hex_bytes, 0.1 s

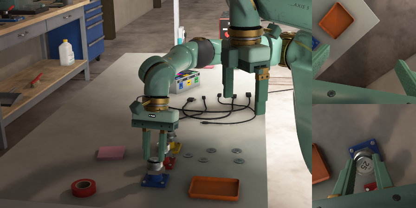R -24 506 1043, -7 98 -21, -94 0 34, 29. L 170 310 889, 0 100 0, 38 0 -93, 110. Camera 582, -1 33 94, 100 4 0

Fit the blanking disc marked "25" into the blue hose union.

7F78038007FD80B7FFC758007FA800800800800000
